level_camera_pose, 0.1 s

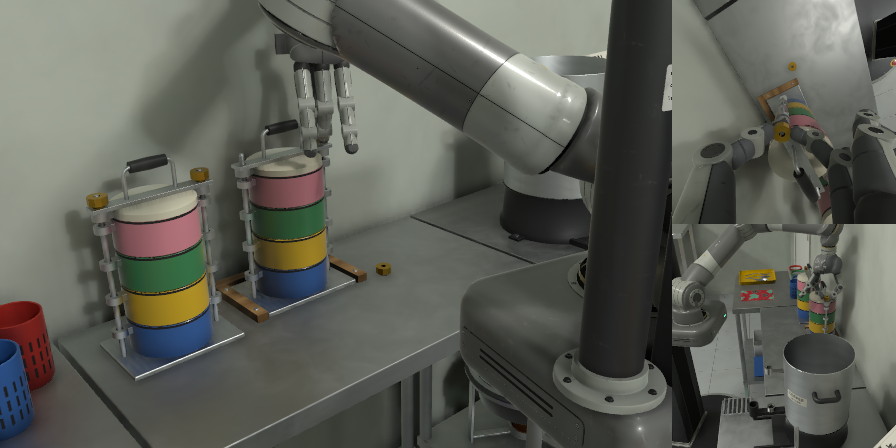R -36 298 1149, 0 100 0, 16 0 -99, 20, tips 0 -25 175, 30 102 174, 0 18 177, -30 95 176. Camera 559, -2 38 93, 100 4 0
R491574537500600500516500401020t500500500i500500500m500500500r500500500

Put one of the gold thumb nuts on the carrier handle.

R491575537500600500506500400005t500512496i500506496m500483493
